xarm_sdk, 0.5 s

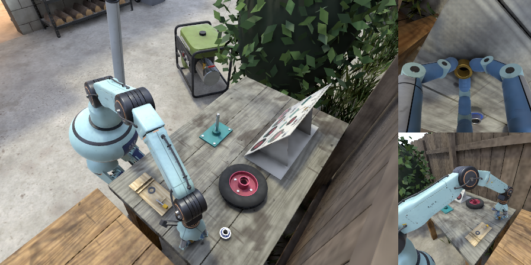R 514 -378 864, 1 -1 -100, 23 97 0, 19, tips 0 -19 145, 14 8 145, -15 9 144. Base. Camera 626 -674 1769, -20 64 -74, 95 32 2
arm.set_servo_cartesian([513.9, -378.3, 864.2, -179.8, 0.5, 166.6])
arm.set_gripper_position(115)
arm.move_thumb(0.0, -19.1, 145.1)
arm.move_index(14.2, 8.2, 144.5)
arm.move_middle(-14.9, 8.6, 144.4)
base.move(0.0, 0.0, 0.0)

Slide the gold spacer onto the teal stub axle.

arm.set_servo_cartesian([513.2, -375.2, 886.8, -179.6, 0.5, 166.7])
arm.set_gripper_position(25)
arm.move_thumb(0.0, -9.8, 141.3)
arm.move_index(2.0, 1.7, 138.5)
arm.move_middle(-3.2, 2.2, 138.4)
